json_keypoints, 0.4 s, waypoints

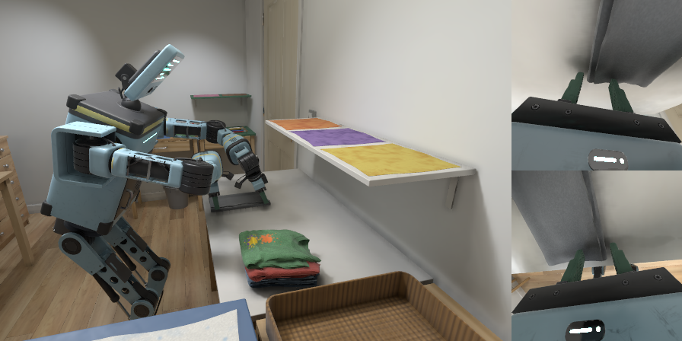R 398 41 42, 10 19 -98, 20 -97 -17, 47. L 614 88 42, 34 23 -91, -20 97 17, 47. Base. Camera 539 -1139 598, 3 95 -33, 100 -4 -1
{"right": {"points": [385.9, 17.6, 159.5, 391.1, 73.0, 47.9, 404.5, 8.0, 36.6]}, "left": {"points": [573.5, 60.3, 151.5, 607.2, 120.1, 47.6, 620.6, 55.3, 36.3]}, "base": [0.0, 0.0, 0.000]}

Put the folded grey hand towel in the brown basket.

{"right": {"points": [386.4, 14.3, 138.3, 391.1, 71.8, 27.9, 404.6, 7.1, 15.3]}, "left": {"points": [574.5, 58.3, 131.8, 607.9, 120.2, 28.9, 621.2, 55.5, 16.3]}, "base": [0.0, 0.1, 0.000]}
